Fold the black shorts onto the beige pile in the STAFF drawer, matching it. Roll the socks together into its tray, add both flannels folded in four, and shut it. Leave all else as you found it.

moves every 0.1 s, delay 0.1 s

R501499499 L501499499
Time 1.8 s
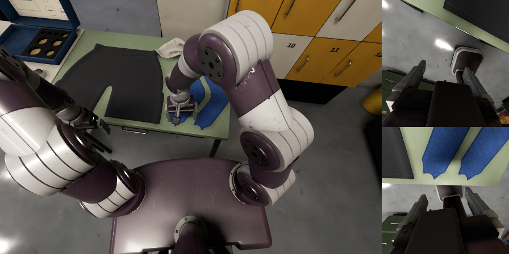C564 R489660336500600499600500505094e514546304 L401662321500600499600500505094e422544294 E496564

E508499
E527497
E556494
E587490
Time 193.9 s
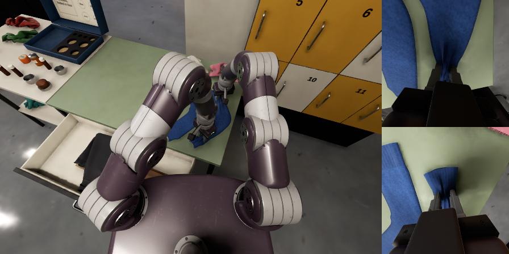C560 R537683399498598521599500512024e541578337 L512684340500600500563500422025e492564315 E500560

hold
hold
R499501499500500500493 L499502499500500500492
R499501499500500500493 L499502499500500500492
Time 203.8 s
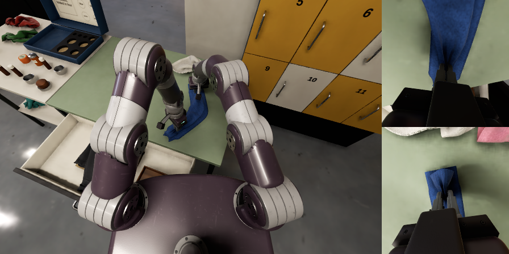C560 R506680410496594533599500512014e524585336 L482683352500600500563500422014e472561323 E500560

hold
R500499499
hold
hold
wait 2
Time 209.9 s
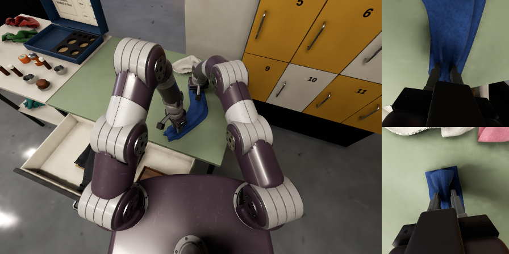C560 R506681410496594534599500512028e524585336 L481683352500600500563500422028e472561324 E500560

hold
hold
hold
hold
hold
hold
hold
hold
hold
hold
hold
hold
hold
hold
hold
hold
hold
hold
hold
hold
hold
hold
hold
hold
hold
hold
hold
hold
hold
hold
hold
hold
hold
hold
hold
hold
R500499499500500500513 L500499499500500500514
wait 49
R500499499500500500514 L500500499501500500513
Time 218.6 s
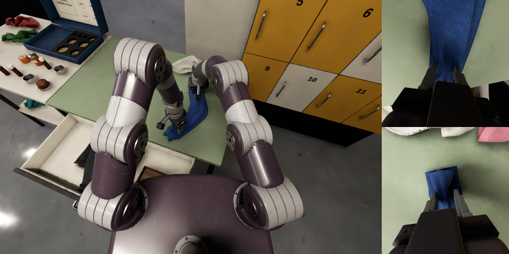C560 R506681410496594534599500512041e524585336 L481683352500600500563500422042e472561324 E500560

hold
hold
hold
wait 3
R501488497500500500503 L498488498500500500503
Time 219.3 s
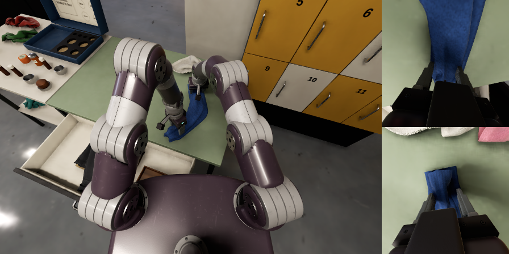C560 R506681410496594534599500512055e524585336 L481683352500600500563500422055e472561324 E500560

R502476494500500500505 L495476497500500500505
R502472493 L495472495
R504474492 L494475495500502500500
R514480485499500500500 L489482496499508500500
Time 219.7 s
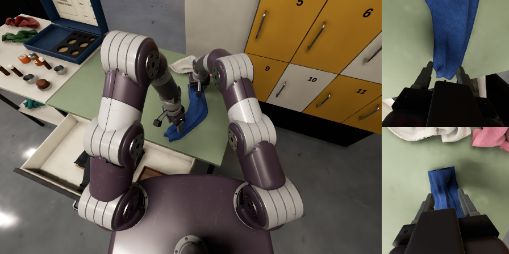C560 R507671408496594534599500512060e525578334 L480674351500600501562500422060e469555319 E500560

R524485477498500499500 L484489497499513501500
R529488473498500499500 L481492497500516501500
R530488472498500499500 L481492496500517500500
R530488472497501499500 L481492495500517500500
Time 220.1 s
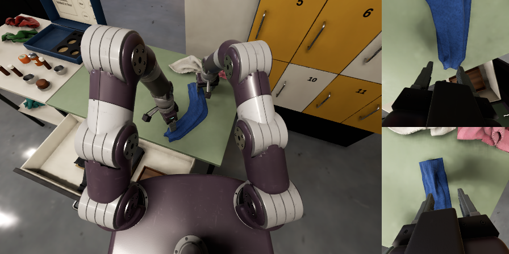C560 R517665398496594533599500512060e529566329 L472669350500600500545500411060e464550316 E500560

R530488472497501498500 L481492496501517501500
R530488473498500498500 L481492496500517501500
R530489472498500499500 L481492497500517501500
R530489472497500499500 L481492497500516501500
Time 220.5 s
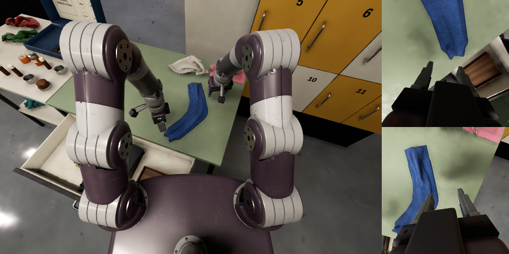C560 R530660387498595530599498512060e536556322 L464665348500600500520500402060e459547314 E500560

R530488473497500498500 L481492496500516500500
R530488472 L480492496500517500500
R528489474498501499500 L482492496500516501500
R518493484498500499500 L489495497500509501500
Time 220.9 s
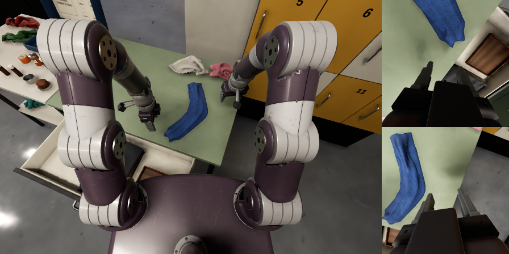C560 R543655375500596528599497512060e543547314 L455662347501600500494500400060e453544311 E500560

R507498494
hold
L500500500500500500500
hold
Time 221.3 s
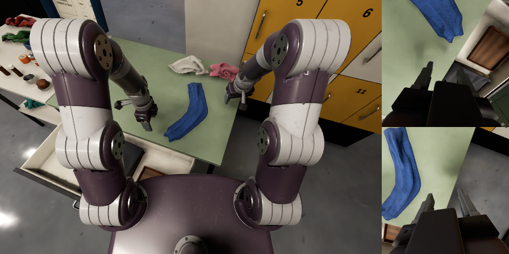C560 R546654372500597526599497512060e545545312 L454661347500600500489500401060e452544310 E500560

hold
hold
hold
L506504497501507500500
L512510496503515499500
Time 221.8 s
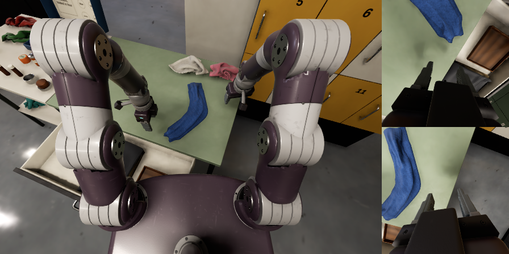C560 R546654372500597526599497512060e545545312 L454662347500600500488500401060e452544310 E500560

L514512495503517499500
L514511495502517499500
L514511495502517498500
L514511495503517498497
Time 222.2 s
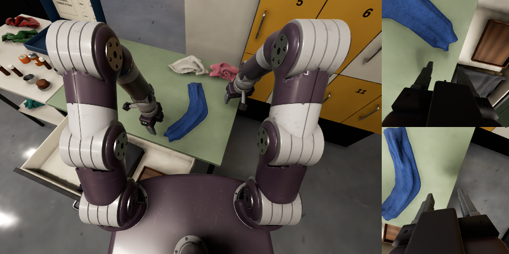C560 R546654372500597526599497512060e545545312 L460667345502600503462504407060e455546313 E500560

L514511495503517499500
L514511495503516499500
L514511495503516498500
L514511495503517498500
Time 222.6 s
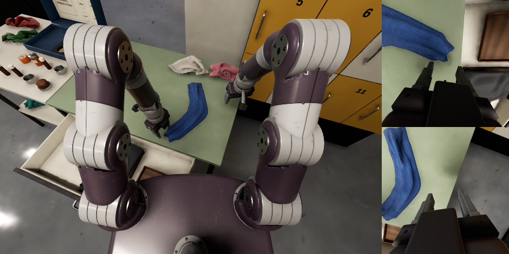C560 R546654372500597526599497512060e545545312 L466673343505600506440508420057e458549315 E500560

L514511495502517499500
L514510495502516499500
L509505497502510499500
hold
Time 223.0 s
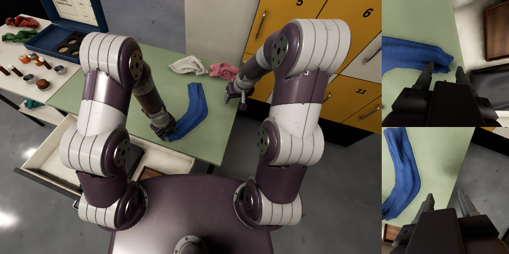C560 R546654372500597526599497512060e545545312 L472678341509599507423511437057e462553316 E500560

hold
L499499499500500499500
hold
hold
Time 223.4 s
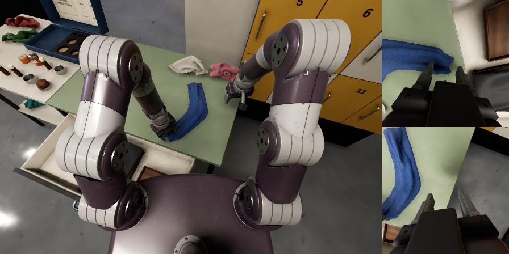C560 R546654372500597526599497512060e545545312 L472678341510599508423512438057e462554315 E500560

L500503501
L500506502
L499507501
L499507501
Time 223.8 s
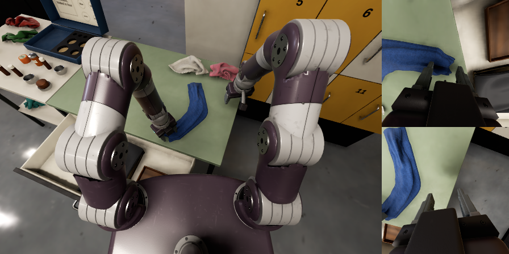C560 R546654372500597526599497512060e545545312 L472680342510599508423512438057e462555316 E500560

Re500501501 L499506501e500508500
L500506501e500507501
Re500501501 L500507501e500508501
L499506502e500507502
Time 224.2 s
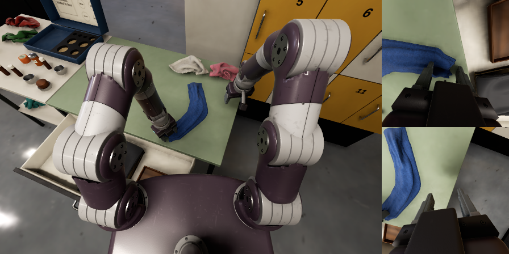C560 R546653372500596526599497512060e545545312 L472683343510599508423512438057e462558317 E500560

L499503501e500504502
Le500504501
hold
hold
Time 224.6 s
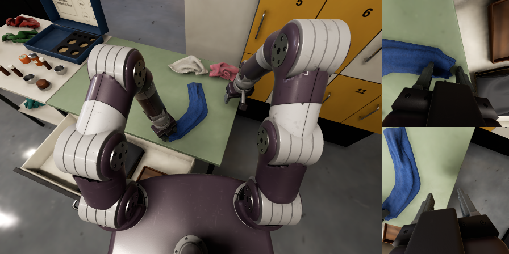C560 R546654373500597526599497512060e545545312 L472683343509599507423512438056e461559318 E500560

hold
L500503502501500499495
Re500499500 L501503502502500499490e498507493
L503503504502500498500e498507491
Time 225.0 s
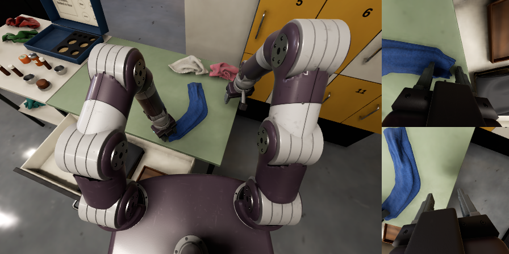C560 R546653373500596526599497512060e545545312 L471684343509599507423511438048e462560318 E500560

Re500501499 L506503506502500497494e498508491
Re500500500 L506503507503500497500e498508490
L507503508503500497493e498508491
Re500501499 Le498509491
